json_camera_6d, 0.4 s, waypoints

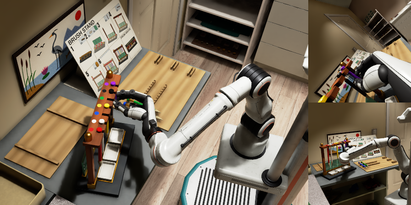R -137 -11 1413, -91 -31 29, 42 -66 62, 6, tips 21 54 176, 33 81 178, 9 80 178, -15 61 80, -31 59 72. Base. Camera 2159, 7 -68 -73
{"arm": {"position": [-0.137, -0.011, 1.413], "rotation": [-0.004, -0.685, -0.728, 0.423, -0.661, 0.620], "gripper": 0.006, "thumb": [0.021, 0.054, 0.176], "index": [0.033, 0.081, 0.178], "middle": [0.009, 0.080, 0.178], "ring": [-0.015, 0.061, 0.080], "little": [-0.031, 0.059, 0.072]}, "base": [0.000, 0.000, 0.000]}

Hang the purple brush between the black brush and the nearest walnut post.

{"arm": {"position": [-0.137, -0.010, 1.413], "rotation": [-0.004, -0.685, -0.729, 0.423, -0.662, 0.619], "gripper": 0.011, "thumb": [0.022, 0.050, 0.176], "index": [0.034, 0.084, 0.178], "middle": [0.009, 0.083, 0.178], "ring": [-0.015, 0.062, 0.079], "little": [-0.030, 0.058, 0.073]}, "base": [0.000, 0.000, 0.000]}
